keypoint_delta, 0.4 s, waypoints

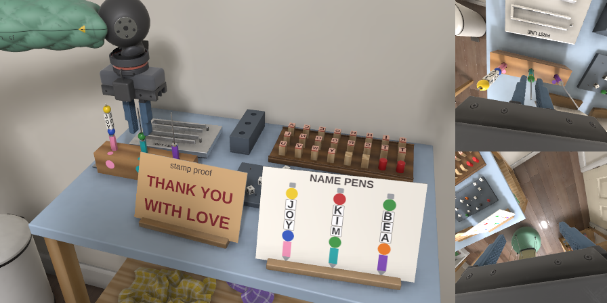R 355 225 444, 0 100 0, 85 0 -52, 110. L -185 439 786, 0 100 0, 95 0 -33, 19. Camera 553, -2 54 84, 100 3 0

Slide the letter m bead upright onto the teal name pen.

R500500499 L514414497501500501502500501
